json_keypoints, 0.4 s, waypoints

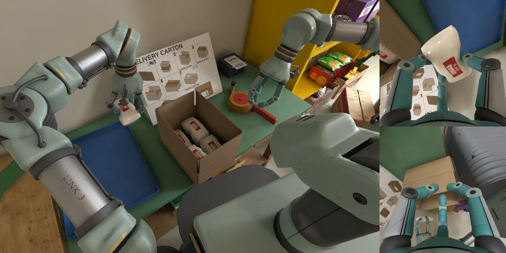R 390 -222 258, -9 42 -91, -82 49 30, 20, tips 0 -18 146, 16 9 147, -15 9 147. L 544 174 246, 6 15 -99, -22 97 14, 48, tips 0 43 147, 22 -15 146, -22 -15 146. Base. Camera 24 168 733, 58 -23 -78, -39 -92 -2
{"right": {"points": [400.4, -272.1, 366.5, 406.2, -232.0, 251.8, 373.9, -212.6, 263.8], "thumb": [0.0, -17.9, 146.3], "index": [15.5, 8.8, 146.8], "middle": [-15.2, 8.8, 146.6]}, "left": {"points": [536.9, 155.8, 364.9, 536.5, 206.7, 251.0, 551.4, 141.3, 241.9], "thumb": [0.0, 42.8, 146.7], "index": [21.8, -14.8, 146.4], "middle": [-21.8, -14.9, 146.2]}, "base": [0.0, 0.0, 0.000]}

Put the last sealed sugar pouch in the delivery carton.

{"right": {"points": [400.4, -272.5, 366.4, 406.2, -232.5, 251.7, 373.9, -213.0, 263.7], "thumb": [0.0, -18.1, 146.4], "index": [15.2, 8.5, 146.7], "middle": [-15.4, 9.0, 146.8]}, "left": {"points": [498.7, 35.7, 364.1, 498.8, 81.2, 250.4, 509.6, 34.4, 242.1], "thumb": [0.0, 34.7, 145.6], "index": [17.2, -10.0, 144.9], "middle": [-16.9, -9.8, 144.7]}}
